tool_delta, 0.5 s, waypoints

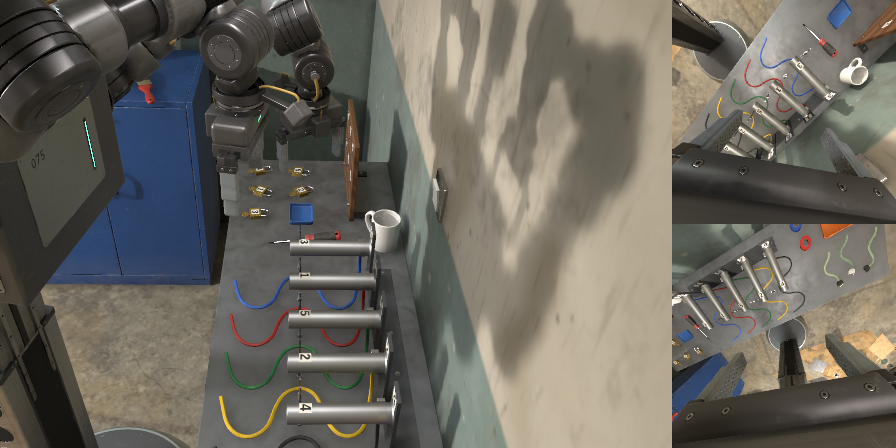R -104 512 734, 0 100 0, -17 0 -99, 110. L -17 671 1058, 0 100 8, 85 -5 53, 110. Camera 1133, 3 62 78, 100 -5 0

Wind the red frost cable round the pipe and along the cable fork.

R500501500500500500500 L473485613498503596500
